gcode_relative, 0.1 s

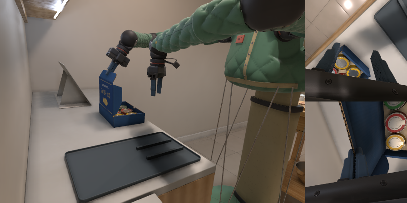R 833 -167 1096, 51 12 -85, -83 -20 -53, 2. L 627 -4 1031, 0 0 -100, 65 76 0, 60. Base. Camera 904 800 1204, -30 -92 -25, -95 30 5

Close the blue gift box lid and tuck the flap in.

T1 G91 G1 X-1.9 Y-1.0 Z-1.2 A1.0 B-4.0 C0.1 S0.0
